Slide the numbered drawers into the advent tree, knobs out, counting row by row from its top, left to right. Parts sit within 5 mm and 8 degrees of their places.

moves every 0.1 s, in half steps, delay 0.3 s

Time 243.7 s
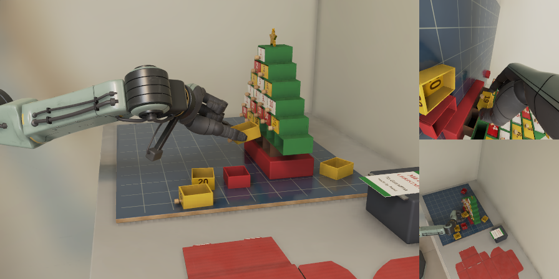C518 R509562467584546527469499595023t519526648i520584650m508554576r487552568e391547445

R515498505
R509500501
R505506496499502503500
R504510494
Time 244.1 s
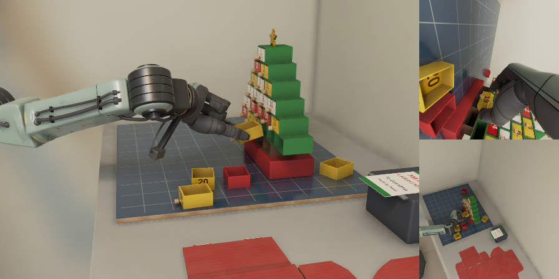C518 R511562468584546527470499595023t519526648i520584650m508554576r487552568e392546445

R507504497499500503500
R512496504498502507500
R519486510495508515500
R525482514494514522500
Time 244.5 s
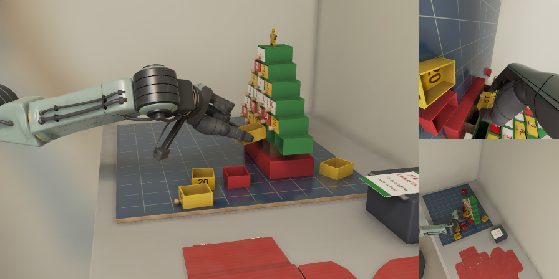C518 R512563467584547526470499596023t519526648i520584650m508554576r487552568e394545444

R530484516494514524500
R529490514495512519500
R517494506
R505498502
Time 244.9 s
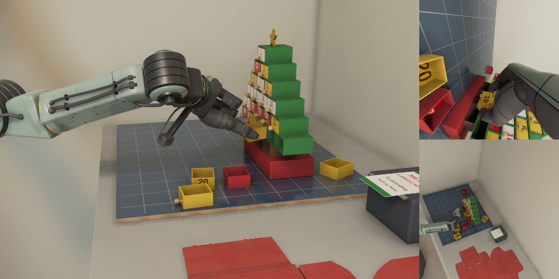C518 R515561468581554522474500597023t519526648i520584650m508554576r487552568e398543445

hold
hold
Rt501505499i501495499
Rt499500500i500499500
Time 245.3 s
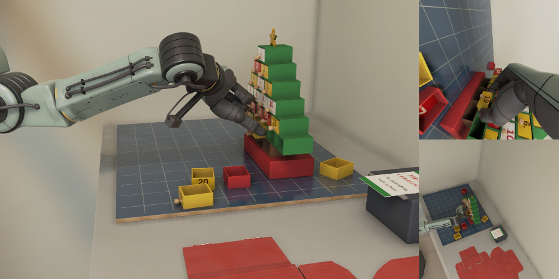C518 R520560470576564514481500598023t519526648i520584650m508554576r487552568e404540446

Rt500499500i500501500
hold
Rt500499500i500501500
Ri500501500
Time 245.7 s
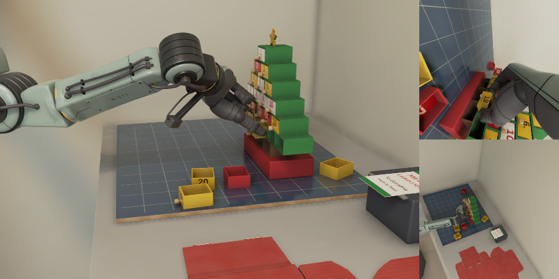C518 R520560470576564515481500598024t519526648i520584650m508554576r487552568e403540446

Rt500498500i500503500
Ri500502500
Ri500502500m500499502r500499502
Ri500501500m500499507r500498506
